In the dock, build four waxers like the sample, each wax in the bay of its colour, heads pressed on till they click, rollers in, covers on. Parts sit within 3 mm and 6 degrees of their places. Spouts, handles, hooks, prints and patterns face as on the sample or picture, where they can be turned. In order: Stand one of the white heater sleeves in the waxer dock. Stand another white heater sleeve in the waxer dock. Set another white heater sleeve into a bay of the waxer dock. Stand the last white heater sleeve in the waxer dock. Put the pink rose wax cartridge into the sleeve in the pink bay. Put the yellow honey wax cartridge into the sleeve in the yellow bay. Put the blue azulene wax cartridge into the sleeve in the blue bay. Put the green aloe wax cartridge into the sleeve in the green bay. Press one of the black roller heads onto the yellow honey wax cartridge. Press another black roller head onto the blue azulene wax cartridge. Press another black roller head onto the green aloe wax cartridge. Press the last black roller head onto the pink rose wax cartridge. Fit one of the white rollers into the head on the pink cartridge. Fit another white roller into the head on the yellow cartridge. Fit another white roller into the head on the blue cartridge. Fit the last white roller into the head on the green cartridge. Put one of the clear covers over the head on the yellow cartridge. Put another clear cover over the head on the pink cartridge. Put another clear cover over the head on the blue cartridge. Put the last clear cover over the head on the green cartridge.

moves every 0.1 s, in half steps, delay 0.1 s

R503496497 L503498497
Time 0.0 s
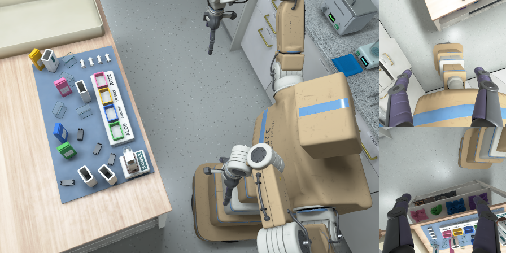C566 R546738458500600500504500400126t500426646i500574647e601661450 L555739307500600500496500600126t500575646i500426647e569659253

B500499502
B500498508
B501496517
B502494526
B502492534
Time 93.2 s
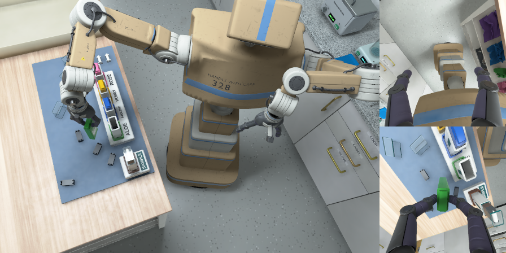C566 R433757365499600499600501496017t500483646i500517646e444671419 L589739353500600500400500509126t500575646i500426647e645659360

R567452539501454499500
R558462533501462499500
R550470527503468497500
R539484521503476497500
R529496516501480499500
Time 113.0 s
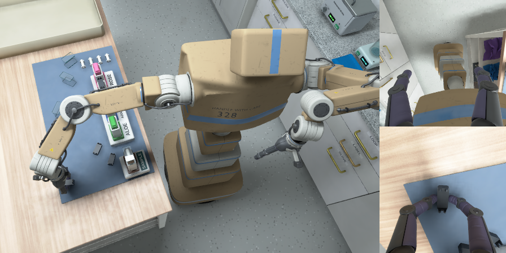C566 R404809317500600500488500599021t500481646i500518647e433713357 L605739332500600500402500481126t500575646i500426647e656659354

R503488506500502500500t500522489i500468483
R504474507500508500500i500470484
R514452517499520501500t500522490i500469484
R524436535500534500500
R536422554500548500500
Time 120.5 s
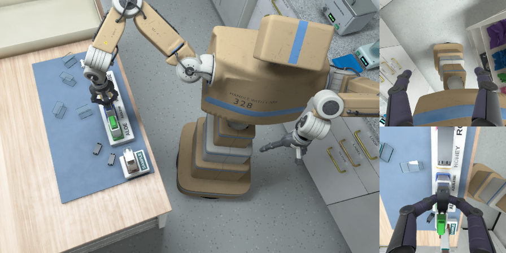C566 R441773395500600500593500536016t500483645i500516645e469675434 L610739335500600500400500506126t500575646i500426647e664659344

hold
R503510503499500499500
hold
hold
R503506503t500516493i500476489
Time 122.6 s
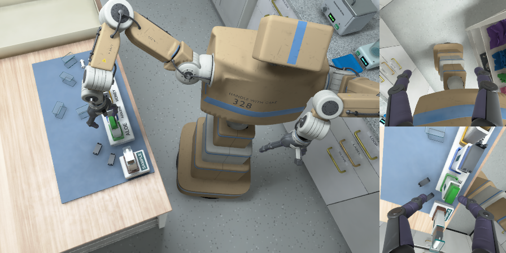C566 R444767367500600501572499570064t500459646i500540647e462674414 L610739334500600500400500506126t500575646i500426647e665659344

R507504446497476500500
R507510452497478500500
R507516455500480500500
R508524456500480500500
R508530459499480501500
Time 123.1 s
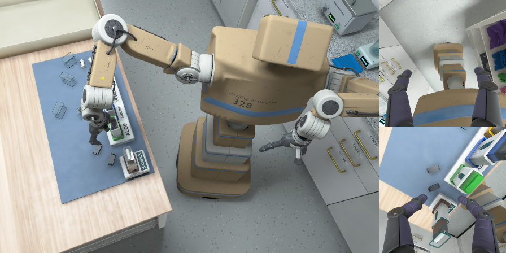C566 R445771354501600501556499583064t500459646i500540647e459677402 L610739335500600500400500506126t500575646i500426647e665659344

R505536465499478501500
R505544470499476501500
R505554473497476500500
R505558479497474500500
R503562486499472501500
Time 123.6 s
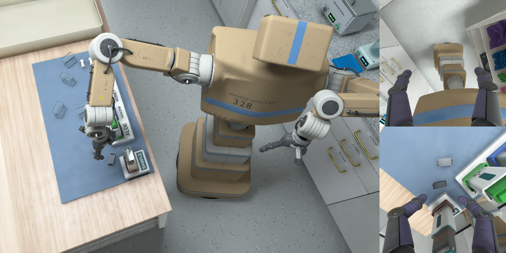C566 R446784345500600500537500593064t500459646i500540647e456684391 L610739335500600500400500506126t500575646i500426647e665659344

R503564492499472501500
R503560494500476500500
R503546500500482500500
R501530501497488500500
R501516501497492500500
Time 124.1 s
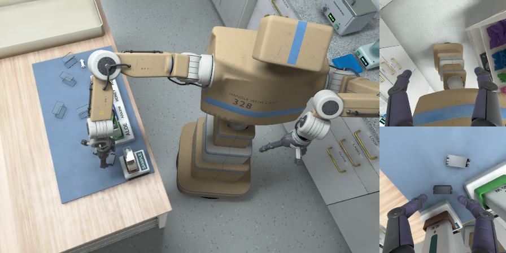C566 R446798344500600501519499598064t500459646i500540647e455691385 L610739335500600500400500506126t500575646i500426647e665659344

R503508503
R503504503
hold
hold
hold
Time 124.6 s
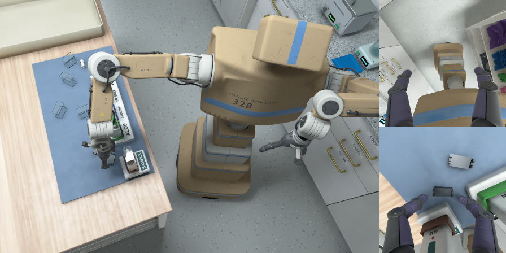C566 R446800343500600500517500599064t500459646i500540647e455693384 L610739335500600500400500506126t500575646i500426647e665659344

R503508503
R504520504i500499500
R503530503499498501500t500505499i500492499
R503536503t500505500i500495500
R503530503t500505500i500495500
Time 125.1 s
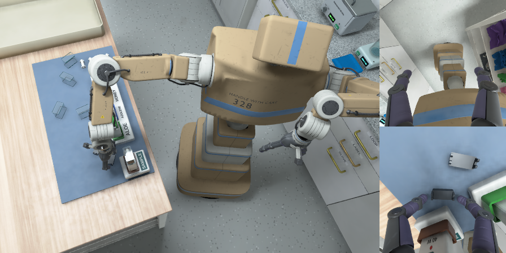C566 R446807344500600500516500599056t500463646i500535646e454696382 L610739335500600500400500506126t500575646i500426647e665659344

R501516501t500505500i500495500
R501504501t500505500i500495500
Rt500505500i500495500
Rt500501500i500499500
Rt500508498i500487497
Rt500517496i500474493
R501488501t500523493i500464488
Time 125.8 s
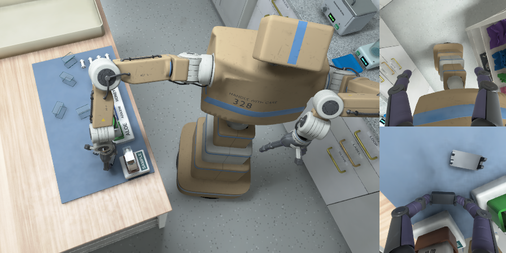C566 R446810344500600500516500599047t500469646i500532646e454698381 L610739335500600500400500506126t500575646i500426647e665659344

R501474501500496500500
R500450506500490500500t500523492i500465487
R494430511500484500500i500466488
R487420518500482500500
R479420525500480500500
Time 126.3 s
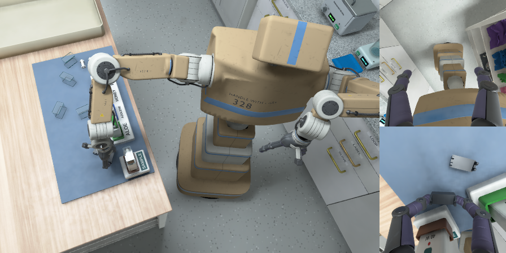C566 R445799345500600500508500600045t500470646i500531646e455690387 L610739335500600500400500506126t500575646i500426647e665659344

R478428529501480501500
R479434530501482501500
R486438535501482501500
R494440541501482499500
R504440548501482499500
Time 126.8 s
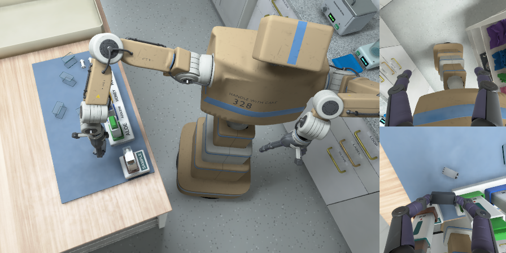C566 R440782352499600499491500600045t500470646i500531646e458678397 L610739335500600500400500506126t500575646i500426647e665659344

R514442553500482500500
R524442557500480500500
R529446558500480500500
R531454556501480499500
R529464552503482500500
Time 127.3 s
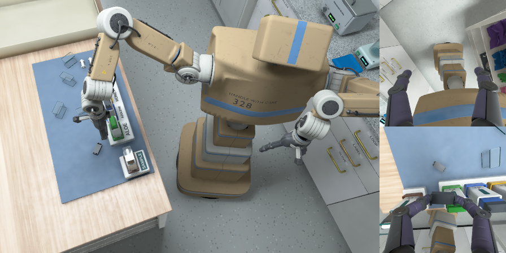C566 R445768366500600499473501596045t500470646i500531646e467667412 L610739335500600500400500506126t500575646i500426647e665659344

R524482540503488500500
R519496532501490499500e506500527
R512506522e494514520
R507510510500496500500e487518509
R504508504e487514501
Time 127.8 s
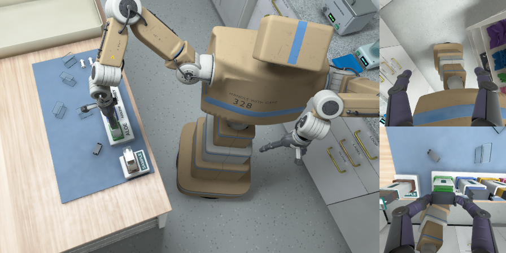C566 R449766374500600500464500593045t500470646i500531646e468667418 L610739335500600500400500506126t500575646i500426647e665659344

R503506500500498500500
hold
hold
hold
R501504501
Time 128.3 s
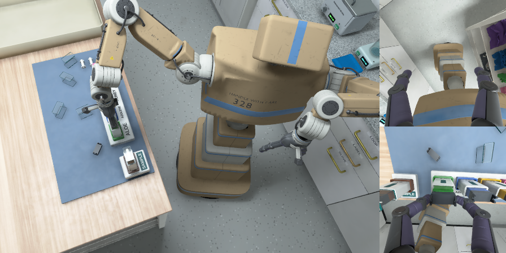C566 R450768374500600500463500593045t500470646i500531646e467668418 L610739335500600500400500506126t500575646i500426647e665659344

R501510501501500499500
R503514500
R503512500500500497500
R501510501
R501510501
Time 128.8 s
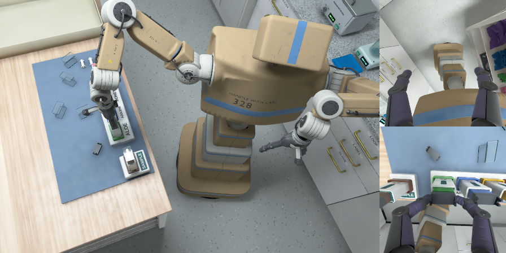C566 R449771374502600501463500593045t500470645i500531646e465670417 L610739335500600500400500506126t500575646i500426647e665659344

R503512503
R501514501
R501514501
R501512501
R501510501
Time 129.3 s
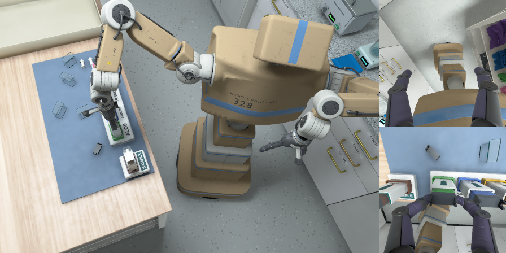C566 R449773374502600500463500593044t500470645i500531646e464671416 L610739335500600500400500506126t500575646i500426647e664659344

hold
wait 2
R503504503t500512497i500482496
R503502503t500500501i500499500
R501500501t500498500i500502500
R503498503t500496500i500503500
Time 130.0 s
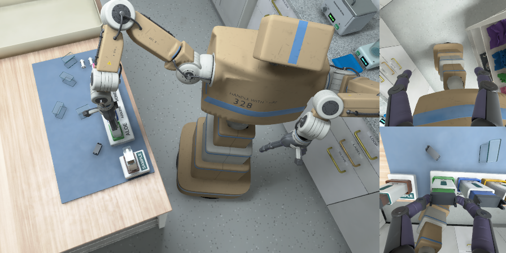C566 R449773374502600501463500593047t500469646i500533646e464671416 L610739335500600500400500506126t500575646i500426647e664659344

R503496503t500494500i500505501
R503492503t500493500i500506500
R504482502t500496500i500503500
R504472502500502500500i500501500
R501460501500508500500
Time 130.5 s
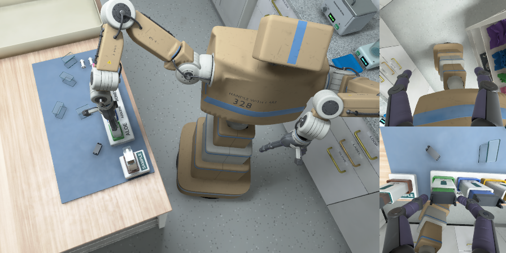C566 R449771373502600500463500593060t500462645i500538646e465670417 L610739335500600500400500506126t500575646i500426647e665659344

R499454499500516500500
R488464490500532500500
R477480478500548500500t500506500i500494500
R470494471500556500500t500512500i500488500
R468504469499558501500t500502500i500496500
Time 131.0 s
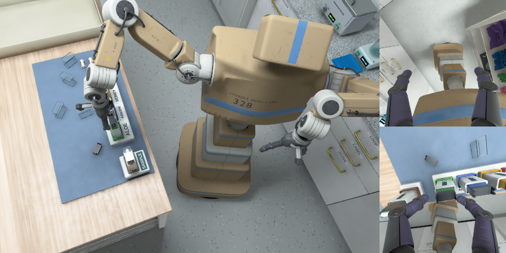C566 R445764369502600500495500600050t500467646i500533647e466668415 L610739335500600500400500506126t500575646i500426647e665659344

R470512471500558503500t500509498i500485497
R473516474501558501500t500501500i500498500
R475520474500556500500t500510498i500486497
R475526477499558501500t500501501i500501501
R477530478500558503500t500505499i500491498
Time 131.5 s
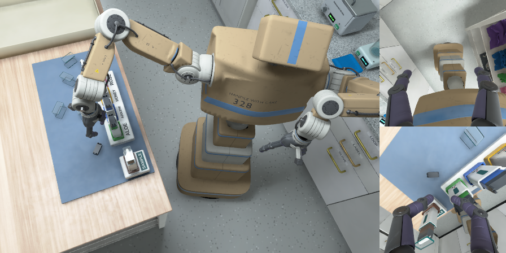C566 R437769362502600499546500589029t500476644i500521645e460676407 L610739335500600500400500506126t500575646i500426647e665659344

R479532481500558503500t500498502i500505502
R484536482499558501500
R486538485499558501500
R490540490501558501500t500499500
R492542491501556501500
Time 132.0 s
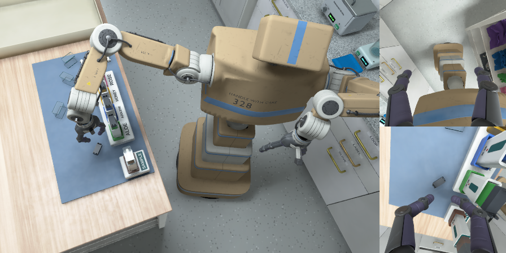C566 R432780357501600500585500553035t500474646i500525647e454686402 L610739335500600500400500506126t500575646i500426647e665659344

R493544493499558501500
R495544494499560501500
R497544497500560500500
R500546500500558500500
R500542500501554501500
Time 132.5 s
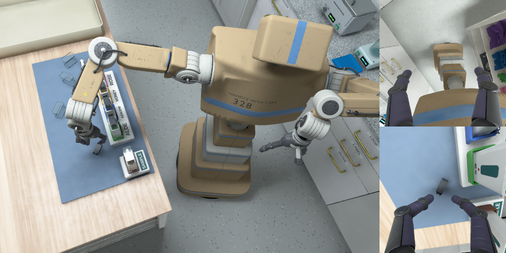C566 R430791355501600500600499507036t500473646i500526647e451696400 L610739335500600500400500506126t500575646i500426647e665659344

R500538503500550503500
R501528504499538501500
R503516503499526501500
R503508503500512500500
R503504503
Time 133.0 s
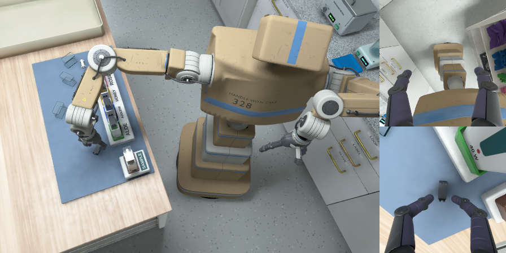C566 R429800355500600500596500472036t500473646i500526647e450707399 L610739335500600500400500506126t500575646i500426647e665659344

hold
hold
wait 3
R504496507
hold
hold
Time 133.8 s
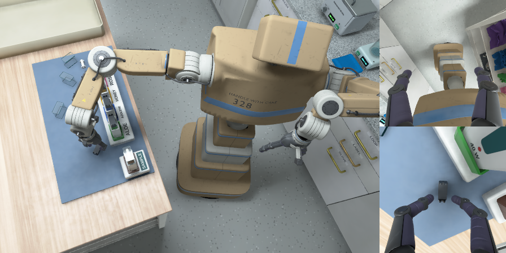C566 R430800355500600500596500472036t500473646i500526647e450707399 L610739335500600500400500506126t500575646i500426647e665659344

hold
R503506506500502500500
R504518507i500499500
R503532506t500505499i500492498
R504536504t500505500i500495500
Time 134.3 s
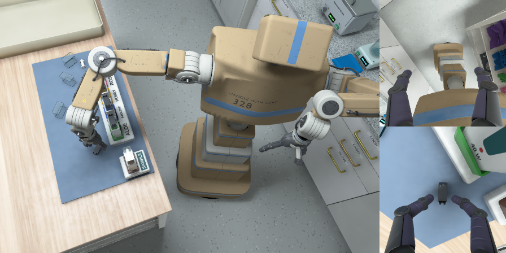C566 R430803355500600500596500471035t500474646i500525647e450711399 L610739335500600500400500506126t500575646i500426647e665659344

R504530507i500495500
R504516504t500504501i500497501
R504506504t500504500i500496500
Rt500505500i500495500
Rt500506500i500495500
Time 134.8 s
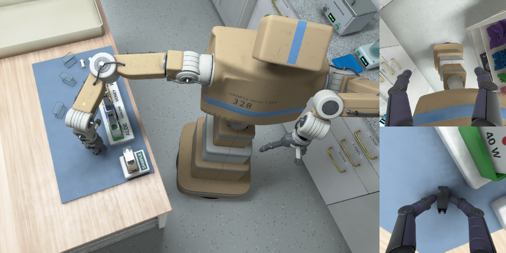C566 R430809355500600500596500471022t500480646i500518647e450717400 L610739335500600500400500506126t500575646i500426647e665659344

Rt500504498i500494498
R504498504t500512495i500481492
R503488503500498500500t500520491i500470485
R501470504500494500500t500521490i500468483
R504446507499482501500t500522489i500468483
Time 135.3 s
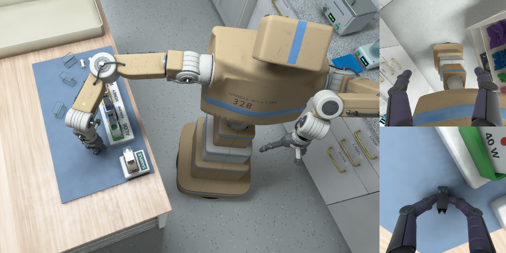C566 R429807355500600500596500473017t500482646i500516646e450715399 L610739335500600500400500506126t500575646i500426647e665659344

R507430513499472501500t500522490
R511416520500466500500
R510412526501464499500
R510412534501462499500
R513414540500460500500
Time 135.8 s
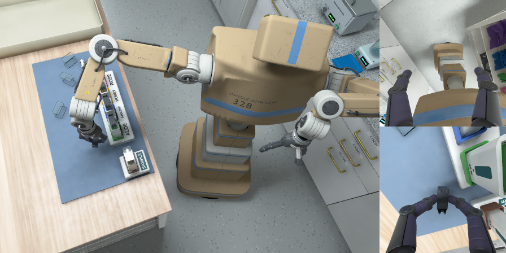C566 R431787360500600500600500503017t500483645i500516646e453690403 L610739335500600500400500506126t500575646i500426647e665659344

R517416547499460499500
R518420552501460499500
R519420559501458499500
R521422560501458499500
R519430559500460500500
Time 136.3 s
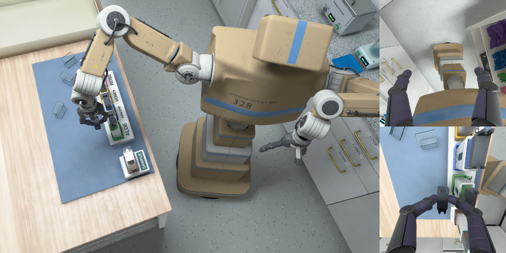C566 R436767373500600500592500539017t500483645i500516646e464672416 L610739335500600500400500506126t500575646i500426647e665659344

R518442552500466500500
R516462543501476499500
R512478536501482499500e515494525
R506496521501488499500e499510517
R504504510500492500500e491514511
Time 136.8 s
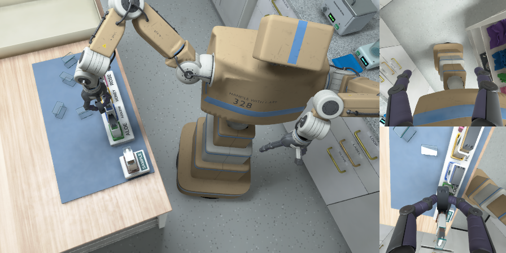C566 R439759383500600500582500557017t500483645i500516646e471666423 L610739335500600500400500506126t500575646i500426647e665659344

R504504504500496500500e491510503
hold
hold
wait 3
R501498501
R500498500
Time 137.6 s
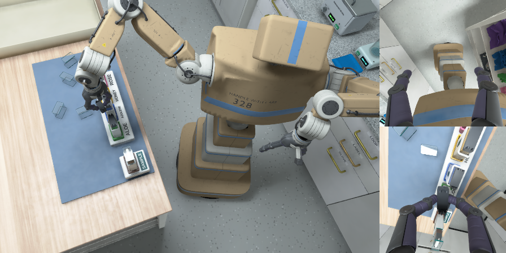C566 R439760383500600500580500559017t500483645i500516646e470668425 L610739335500600500400500506126t500575646i500426647e665659344

hold
R501498501
hold
hold
B499498495
B495493482
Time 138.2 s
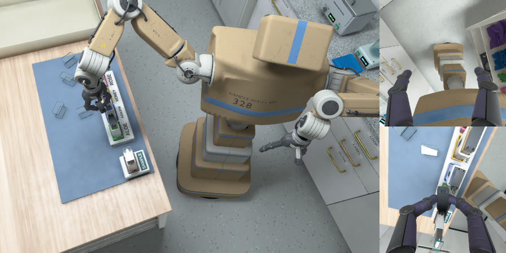C566 R439760383500600500581500559017t500483645i500516646e469668426 L610739335500600500400500506126t500575646i500426647e664659343

B489485464
B484478448
B482474438
B481475437
B483478444
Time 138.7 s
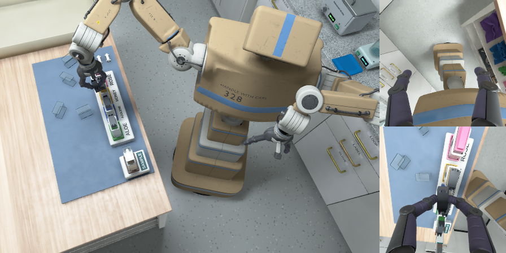C566 R428760417500600500589500545017t500483645i500516646e466668456 L589738341500600500402500522126t500575646i500426647e642659341

B487482456
B493489475
hold
hold
hold
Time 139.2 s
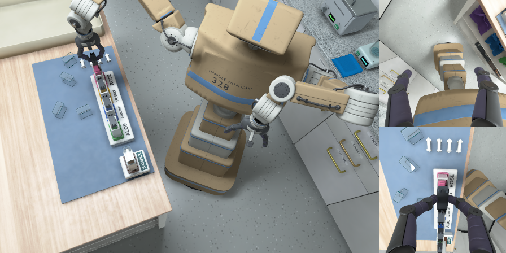C566 R425760439500600500593500536017t500483645i500516646e466668471 L577739346500600500405500532126t500575646i500426647e633659340

hold
hold
hold
hold
hold
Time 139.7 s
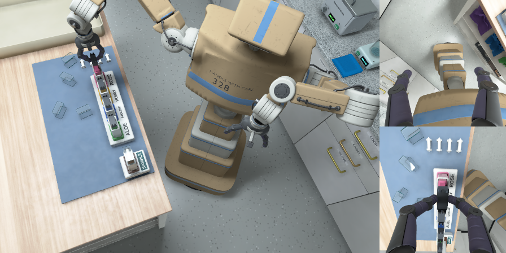C566 R425760439500600500593500536017t500483645i500516646e466668471 L577739346500600500405500532126t500575646i500426647e632659340

hold
hold
R501506501
R501514501
R501522501
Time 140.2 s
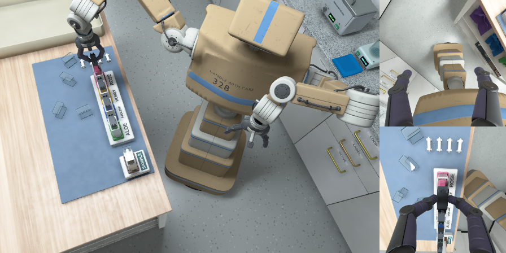C566 R425761439500600500593500536017t500483645i500516646e465669471 L577739346500600500405500532126t500575646i500426647e632659340

R500526500
R503520500
R503512500
R504506502
R503504503
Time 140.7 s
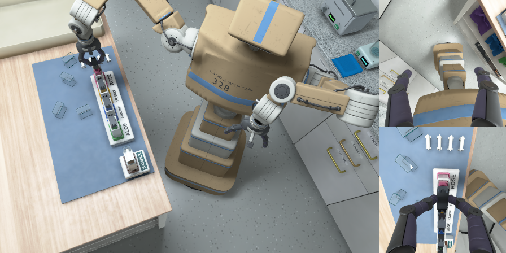C566 R425767438500600500593500536017t500483645i500516646e463671471 L577739346500600500405500532126t500575646i500426647e632659340

hold
hold
R503496500
hold
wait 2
R501504501
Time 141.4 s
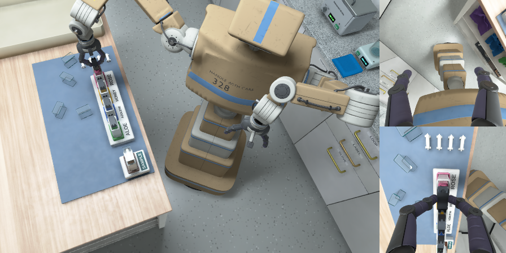C566 R425768438500600500593500536017t500483645i500516646e463672471 L577739346500600500405500532126t500575646i500426647e632659340

R503512503
R503514503499500499500
R503512503
R503510500
R503510500
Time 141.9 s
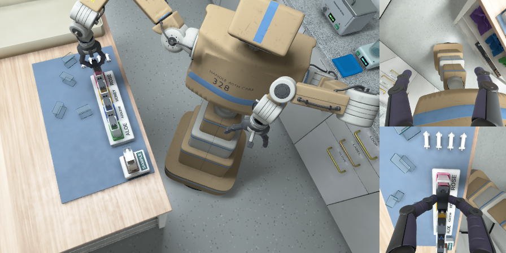C566 R424771439501600499593500536017t500483645i500516646e461674471 L577739346500600500405500532126t500575646i500426647e632659340

R504512502
R501514501
R501514501
R503514500
hold
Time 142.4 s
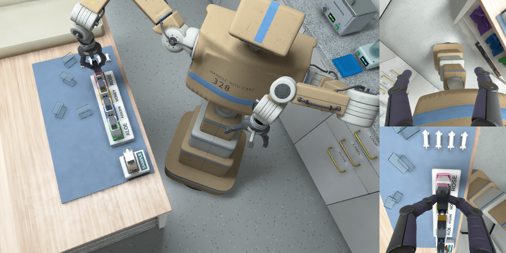C566 R424773439500600499593500536016t500483645i500516646e460675471 L577739346500600500405500532126t500575646i500426647e632659340

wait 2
R501506501t500511496i500483494
R501502501t500499500i500499500
R503502500t500498500i500502500
R503500500t500496500i500503500
R504496502t500495500i500505500
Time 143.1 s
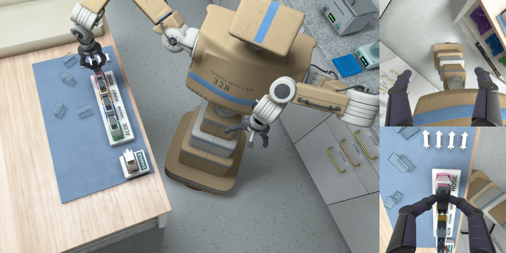C566 R424773439501600499593499536021t500481645i500518646e460675471 L577739346500600500405500532126t500575646i500426647e632659340

R504490502t500495500i500506500
R504482502
R504474502t500499501i500502501
R503462503
R501452504
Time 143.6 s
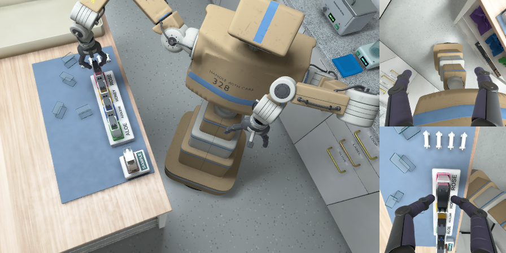C566 R425770439501600499593500536032t500476646i500524646e462672471 L577739346500600500405500532126t500575646i500426647e632659340

R501454510
R500464514t500504500i500496500
R498478521t500506498i500491497
R496494528500498500500t500503500i500496500
R495512535t500507498i500490497
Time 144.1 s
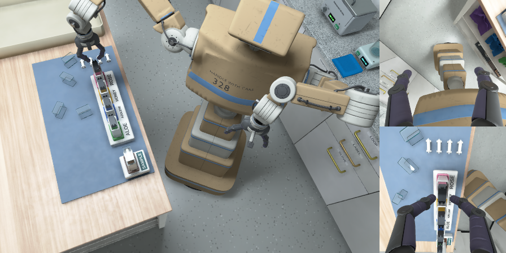C566 R424762442501600499593500536022t500480645i500519646e466669472 L577739346500600500405500532126t500575646i500426647e632659340

R493526542t500499501i500501501
R493544548i500503501
R493560554501500501500
R491572558
R490580559i500501500
